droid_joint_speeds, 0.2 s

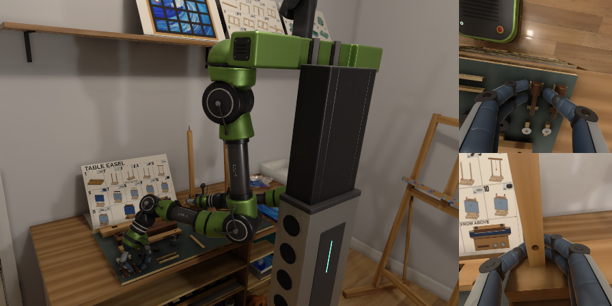R joints -28 0 73 109 -14 -11, 610 16 83, 96 0 -28, 0 -100 -1, 9, tips 0 -13 145, 12 13 146, -12 13 146. L joints 28 -17 108 -37 -75 -110, 316 419 30, 0 0 -100, -6 100 0, 22, tips 0 20 145, 12 -19 146, -12 -19 147. Torso joints 673. Base. Camera -619 762 773, 75 -59 -29, -61 -79 6

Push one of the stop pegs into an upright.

[0.00, 0.01, -0.03, 0.07, 0.00, -0.09, 1.00, 0.000, 0.000, 0.000, 0.000, 0.000, 0.000, 0.000, 0.000, 0.000, 0.01, 0.00, -0.01, 0.00, 0.01, 0.00, 0.83, 0.000, 0.000, 0.000, 0.000, 0.000, 0.000, 0.000, 0.000, 0.000, 0.000, 0.000, 0.000, 0.00]
